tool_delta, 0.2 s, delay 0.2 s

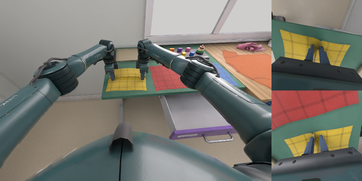R 45 450 520, -1 100 0, 5 0 -100, 19. L -151 450 513, 0 100 0, -3 0 100, 18. Base. Head -6 49. Camera 1244, 0 75 66, 100 0 0

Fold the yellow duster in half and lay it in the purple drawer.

R501500504500500500499 L501500504500500500499 B500500500
